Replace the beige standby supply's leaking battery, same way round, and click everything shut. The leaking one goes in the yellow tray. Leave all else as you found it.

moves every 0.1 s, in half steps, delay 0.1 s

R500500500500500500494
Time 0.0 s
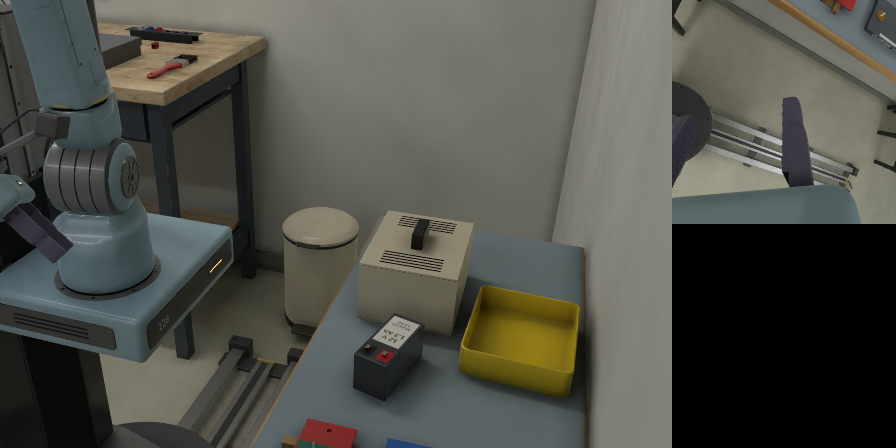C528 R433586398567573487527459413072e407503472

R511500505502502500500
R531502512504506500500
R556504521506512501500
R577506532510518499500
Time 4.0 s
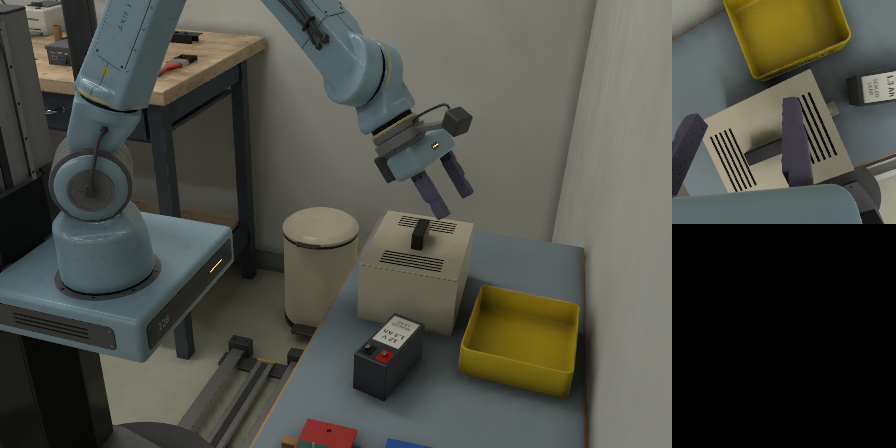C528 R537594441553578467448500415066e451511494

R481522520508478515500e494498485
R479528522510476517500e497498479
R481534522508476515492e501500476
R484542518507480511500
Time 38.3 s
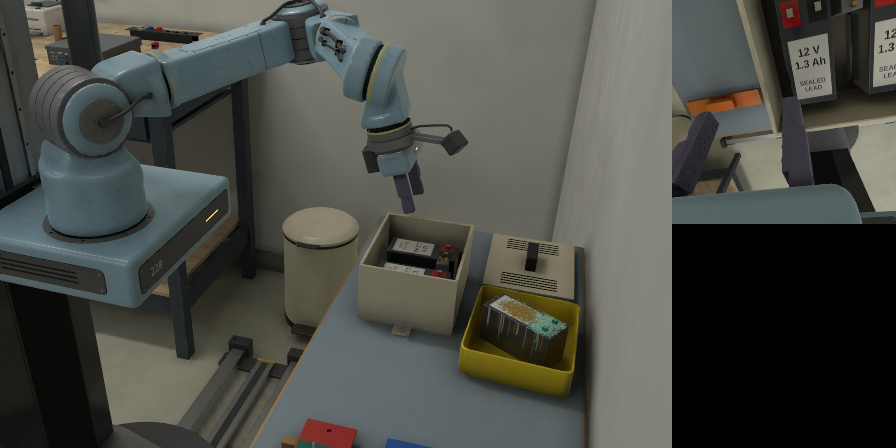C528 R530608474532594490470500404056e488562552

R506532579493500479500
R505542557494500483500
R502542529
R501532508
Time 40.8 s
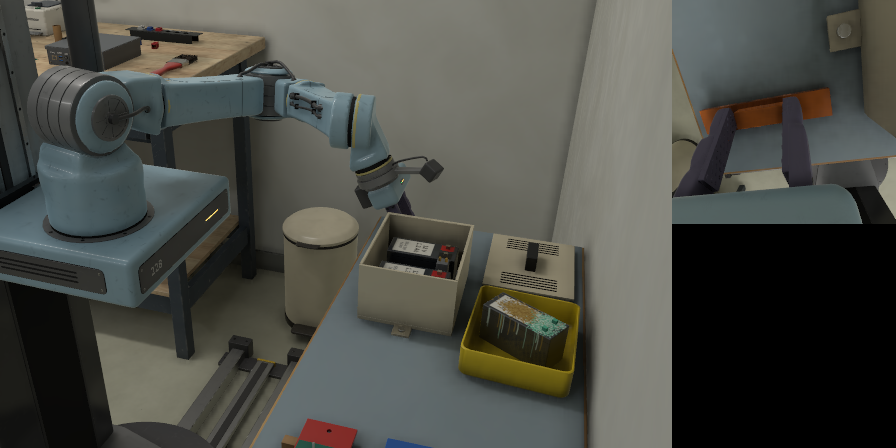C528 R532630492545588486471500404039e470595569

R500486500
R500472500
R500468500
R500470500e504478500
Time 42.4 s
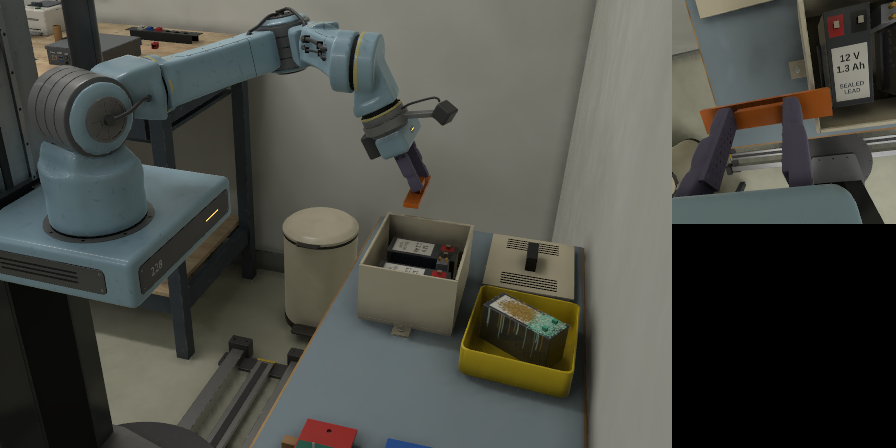C528 R534603479548587486471500404038e479570563

R517500399497500492500
R516510401497500494500e560502423
R513520409497500494500e554516426
R512530419499500494500e547522429
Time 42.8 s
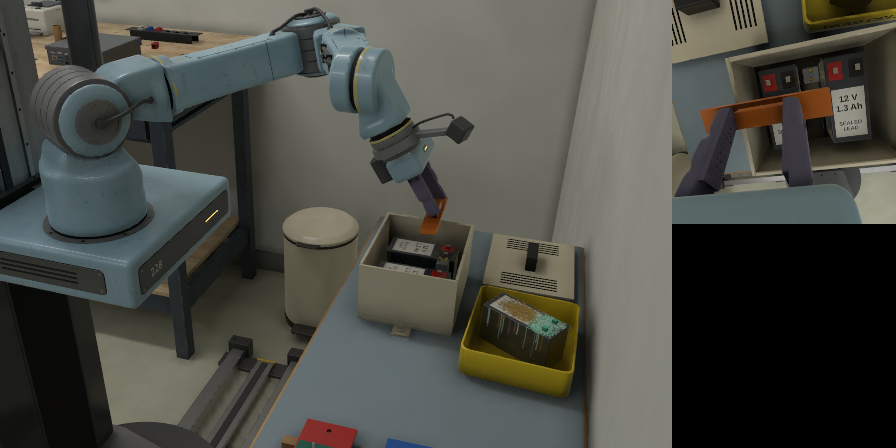C528 R538603458552584484471499404038e493567547

R507532444e530522455
R503532472498500498500
R501518492
hold
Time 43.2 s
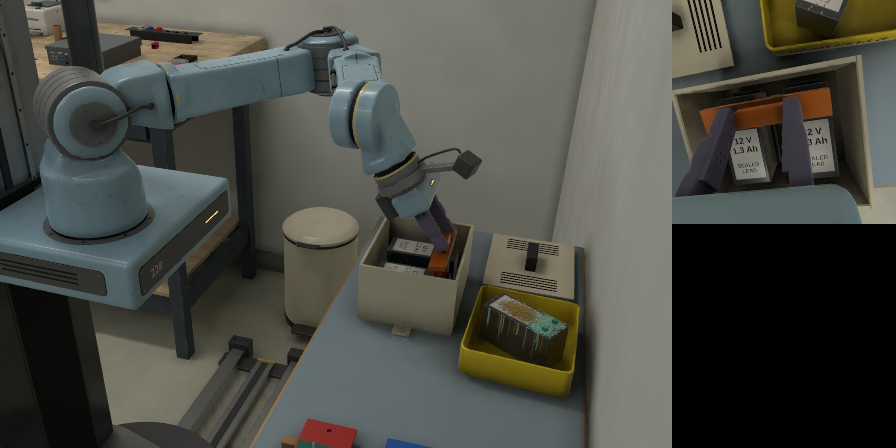C528 R539610448554582483471499404038e500572536

hold
hold
R500506502500502500500
R500510502
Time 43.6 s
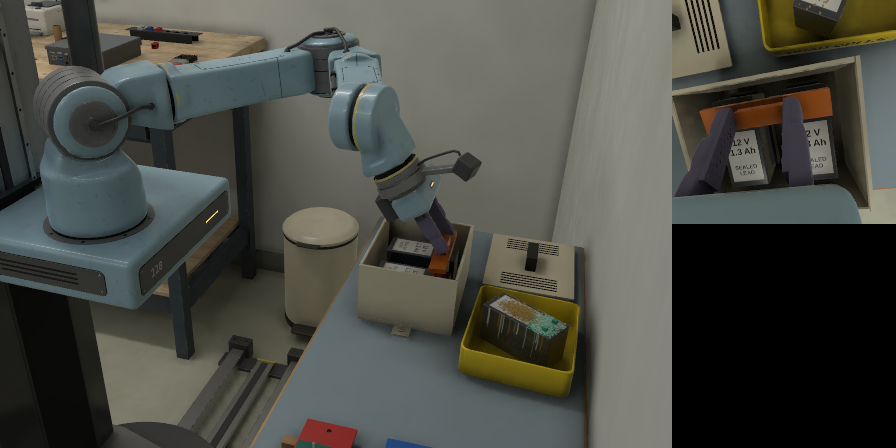C528 R539610447554582483471499404038e500572536

R502512502
R500514500
R500516500
R502518498498500502500
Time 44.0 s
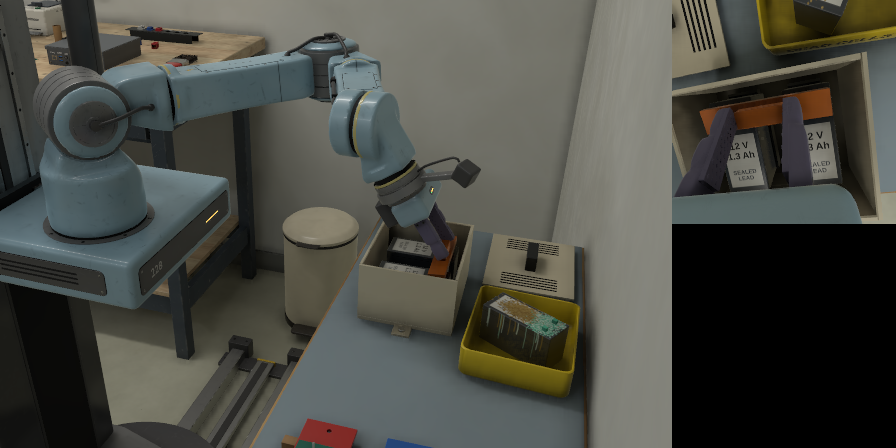C528 R539613448555582483470500404038e500574536

R502520498
R502526498498500504500
R502526498
R502526498497500506500
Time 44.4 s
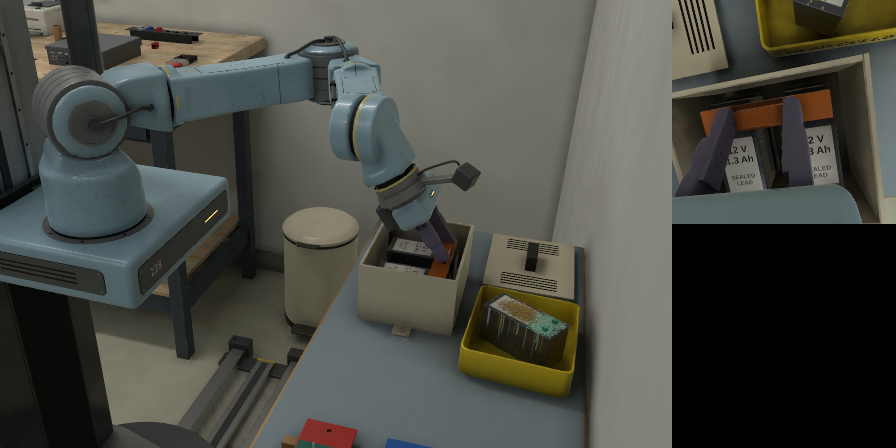C528 R540613447555582482470499405038e500576536

hold
hold
R498512500500500504500
R496500501500500502500
R496498501
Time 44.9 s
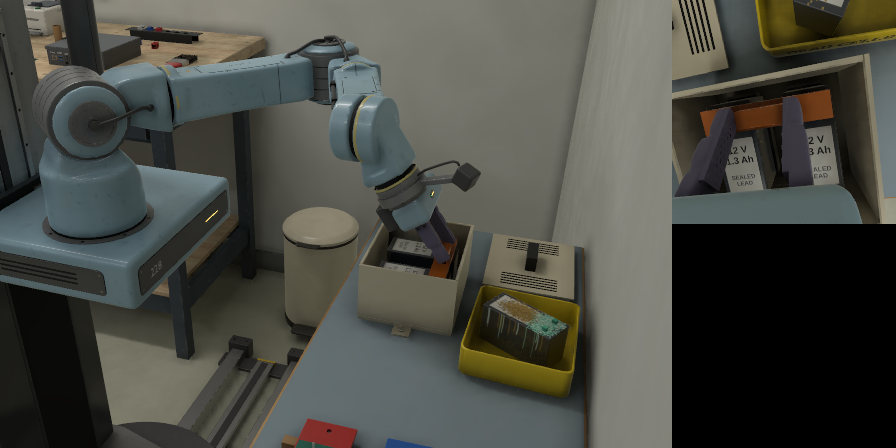C528 R540613447555582483470500405038e500575536

hold
hold
R496498501502500502513
hold
hold
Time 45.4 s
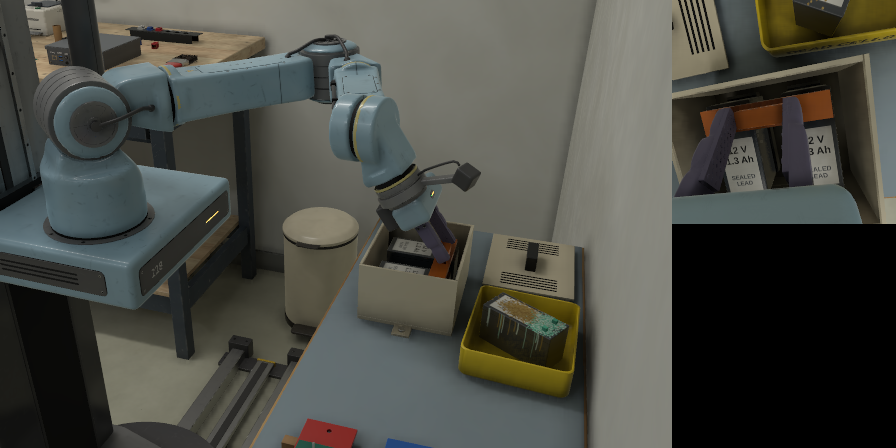C528 R540613447555582483470500405039e500575536

hold
hold
hold
R500492500e500498502
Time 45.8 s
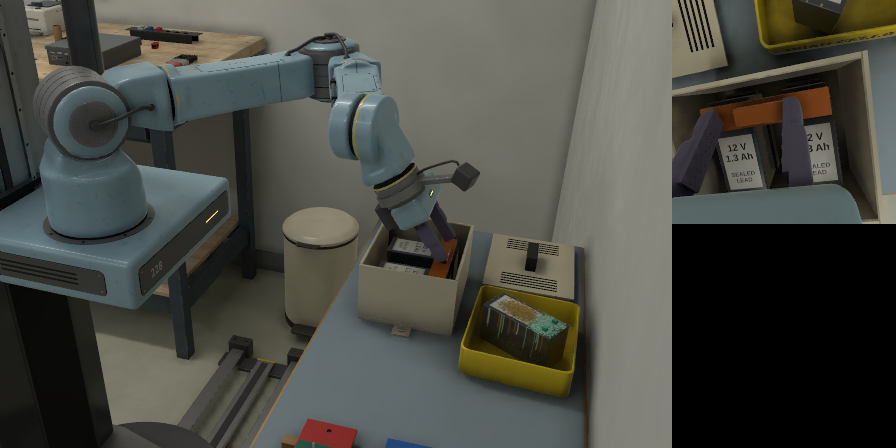C528 R539613447554582483470500405052e500574536

R500478498e500486498
R514468504e500484498
R538470515500500502500
R563486530
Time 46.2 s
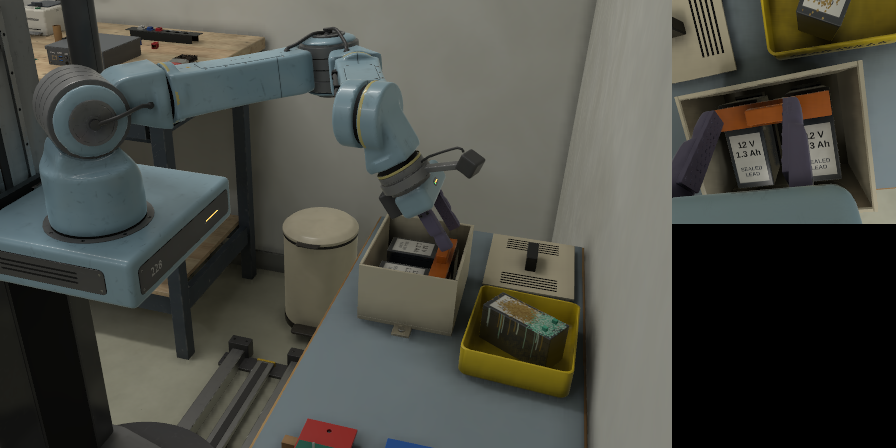C528 R542608448554582483470500405052e500572536

R578504540502500502500
R585514543502500502500
R587524543501500504500e500544502
R585530543500500502514e503548494
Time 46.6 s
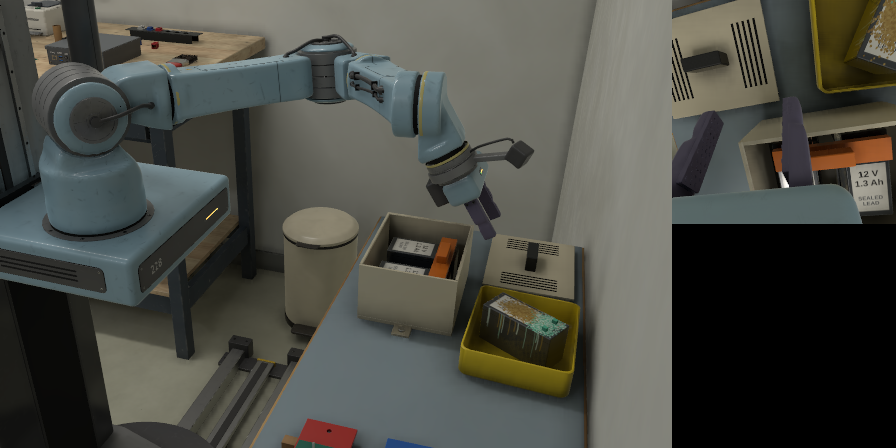C528 R559609457552584484470500405052e499576538

R580530540500500502500e503540492
R566526532e503530490
R547522524502500500500e506524487
R529512514e503514492
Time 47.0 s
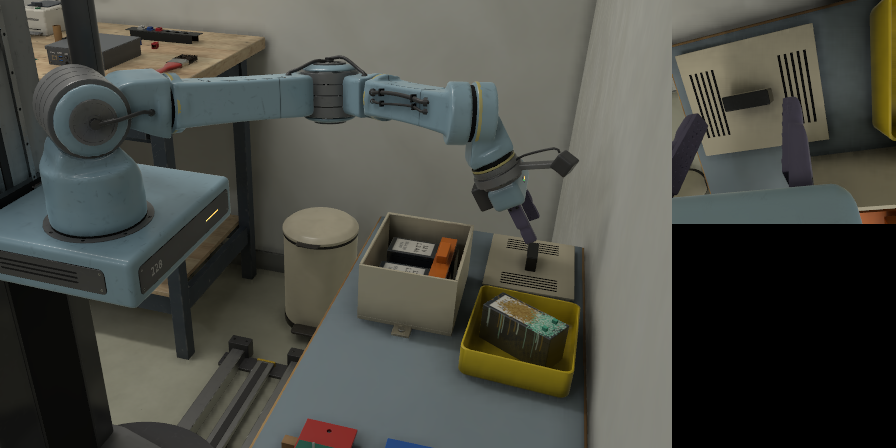C528 R574616465550585484470500405066e500585536

R511504505500500500500e502500496
Re500500500
hold
hold
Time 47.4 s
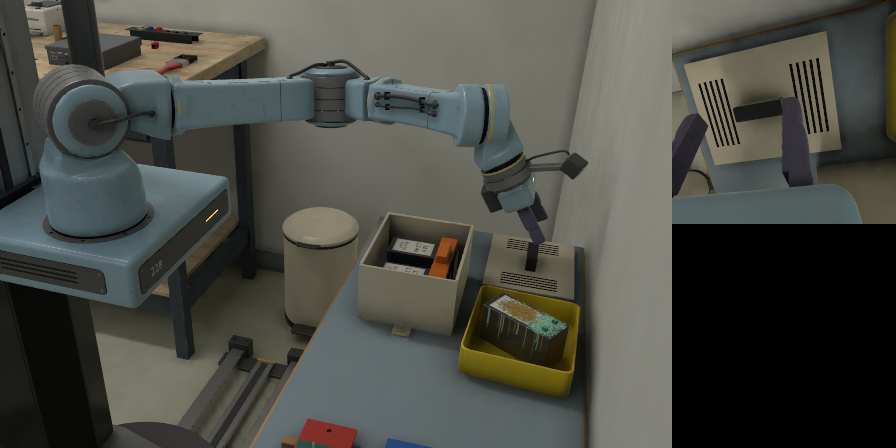C528 R577616466550585484470500405066e500586535

R502516502
R502532502500498500492
R500546504
R499552506
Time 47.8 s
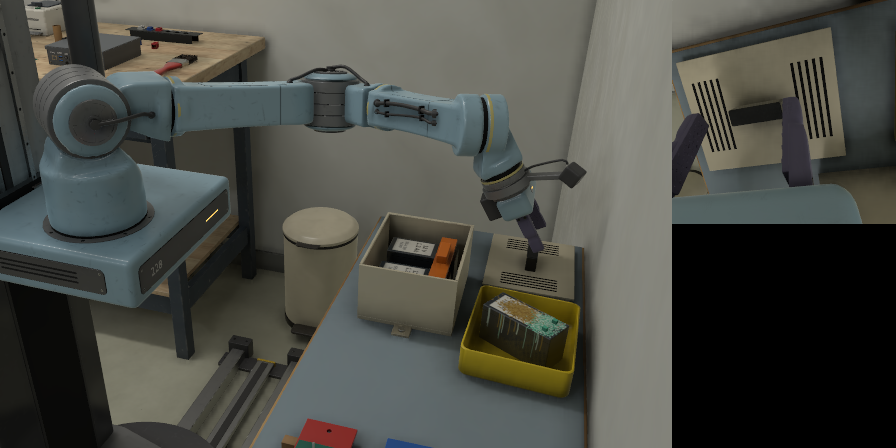C528 R577621467550585485471500404061e500588535

R501544508
R501526506e494526503
R501510504
hold
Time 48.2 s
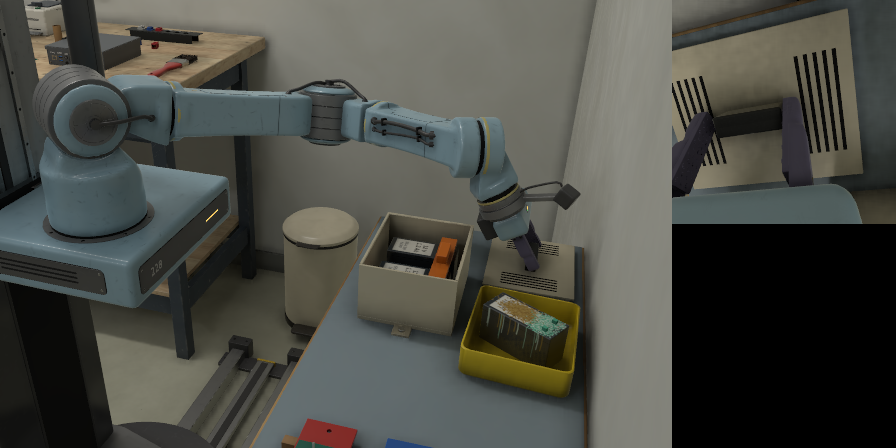C528 R577629468550585485471500404058e498594536

R500500500
R500502500500500500460
R500500500500500500460
R500500500500500500460
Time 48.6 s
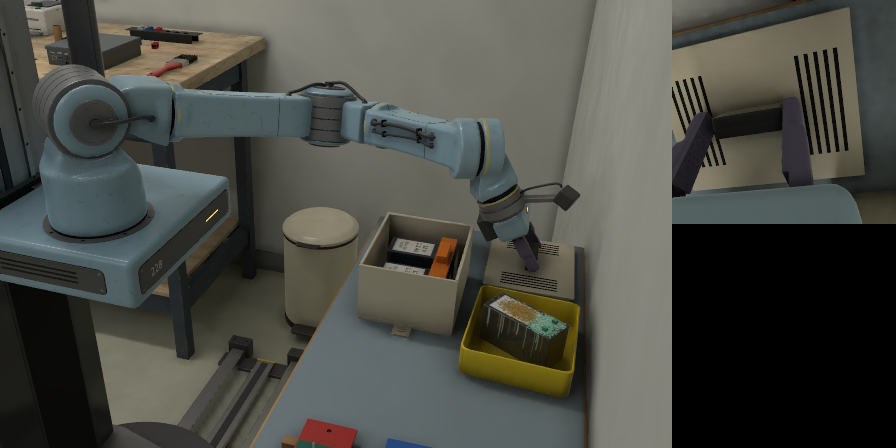C528 R577629468550585485471500404054e498595536

R500500500500500500460
R500500500500500500490
R500500500500500500490
R500498500500500500490
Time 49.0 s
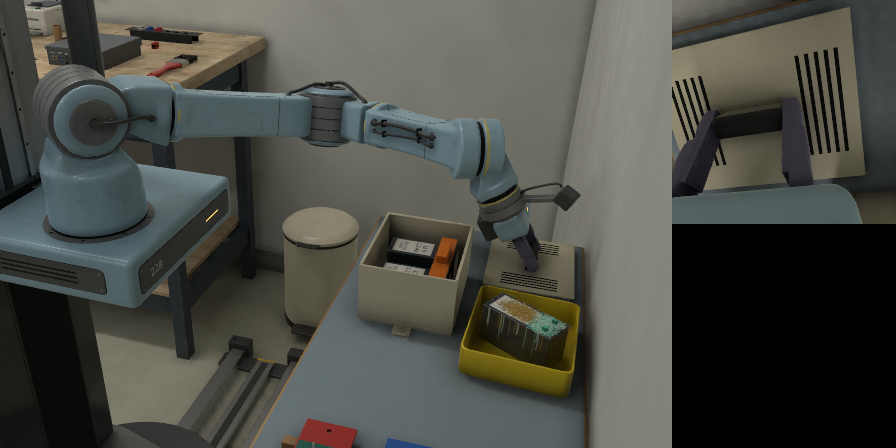C528 R577629468550585485471500404049e498595536

R500486500
R500472500
R498466500
R500468500
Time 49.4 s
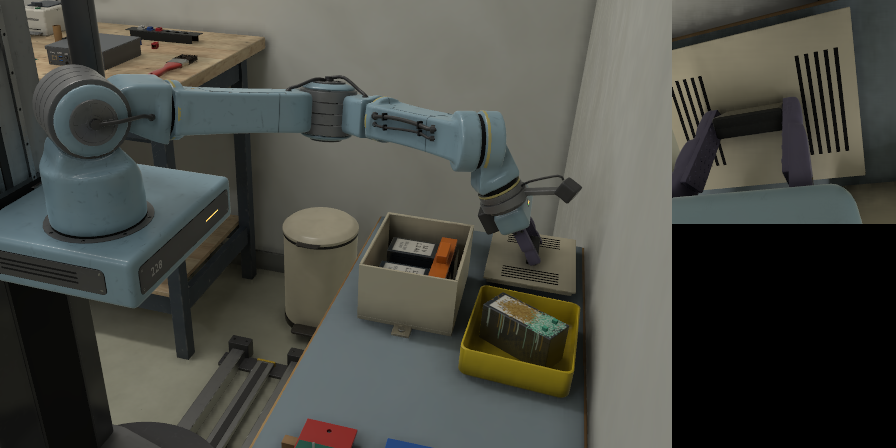C528 R577625468550585485471500404049e499593536

R500480500
hold
hold
hold
R500480500e502490498
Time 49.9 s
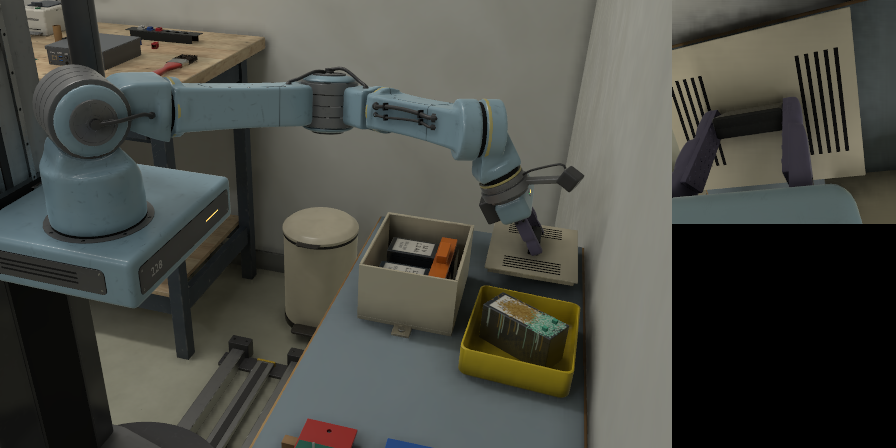C528 R577622468550585485471500404049e499589537

R496458498e502478500
R485434494e501454504
R469420488e499438508
R448424479
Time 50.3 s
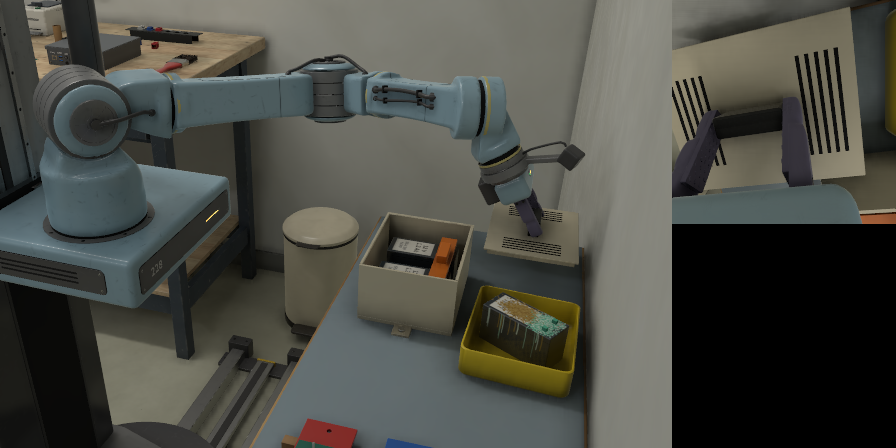C528 R575612467550585485471500404049e499584537

R427442469
R414466465
R406484462e493466507
R404498460
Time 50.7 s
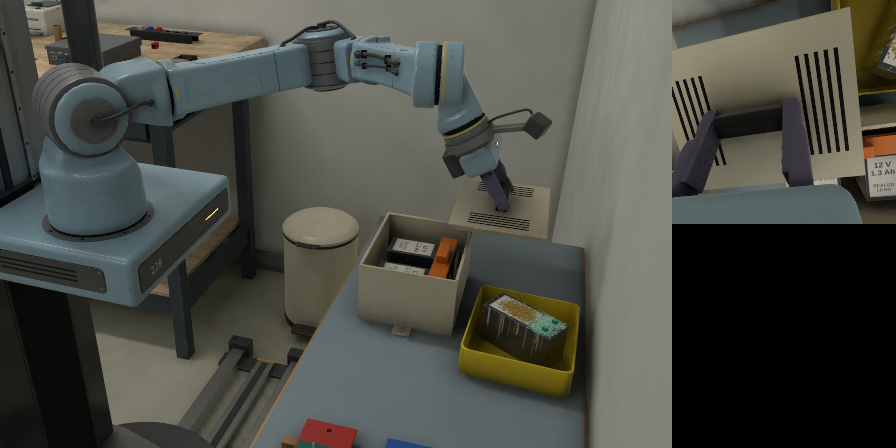C528 R559601460551585485471500404049e498571540

R404506460
R406512462
R414516465
R437522474
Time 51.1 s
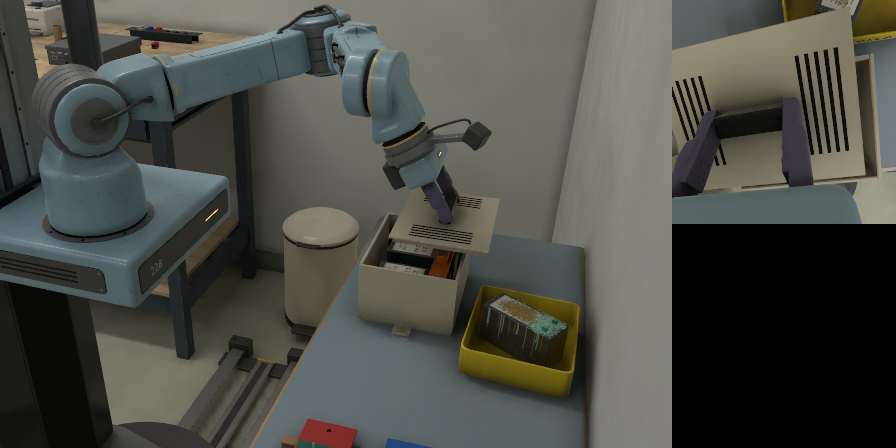C528 R539602452551585484471500404049e497564539

R462524485
R485516494
hold
hold
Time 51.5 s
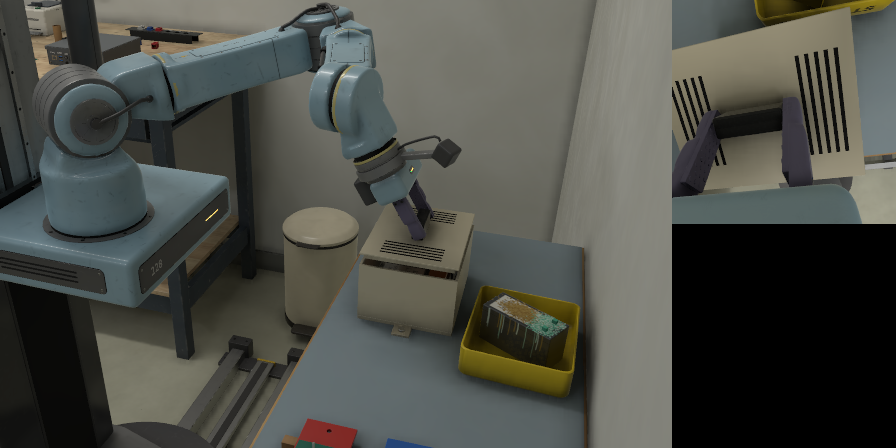C528 R531606449550585484471500404049e498562537

hold
R500506500
R500512500e502516502
R500514500e502518498
R500514500e502514502
